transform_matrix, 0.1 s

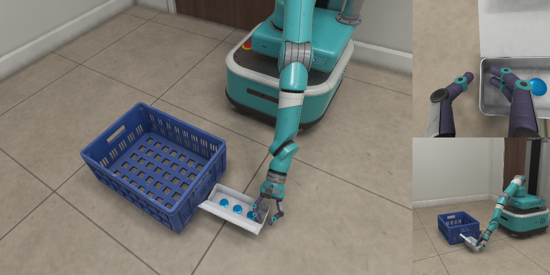R 620 207 43, 69 15 -70, 16 -99 -5, 23, tips 0 -19 122, 10 19 123, -10 19 123. Camera 975 282 844, -51 -40 -76, -56 83 -6
matrix: 0.702 0.158 0.694 0.620 0.077 -0.986 0.147 0.207 0.708 -0.049 -0.704 0.043; gripper: 0.023; thumb: 0.000 -0.019 0.122; index: 0.010 0.019 0.123; middle: -0.010 0.019 0.123

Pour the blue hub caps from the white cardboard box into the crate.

matrix: 0.702 0.158 0.695 0.620 0.077 -0.986 0.147 0.207 0.708 -0.049 -0.704 0.043; gripper: 0.014; thumb: 0.000 -0.014 0.122; index: 0.010 0.014 0.123; middle: -0.010 0.015 0.123
